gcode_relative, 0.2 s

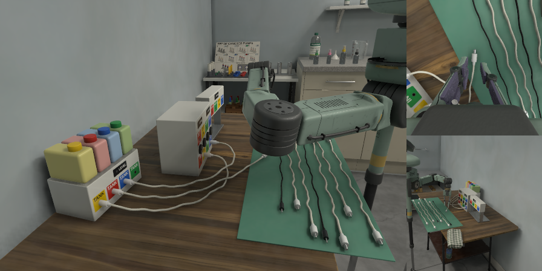R 462 -269 842, -15 -15 -98, -73 69 1, 26. Base. Camera 759 629 1229, -8 -92 -37, -99 10 -4

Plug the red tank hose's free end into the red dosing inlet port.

G91 G1 X-14.9 Y-11.2 Z0.1 A-0.4 B-0.3 C-2.7 S25.8
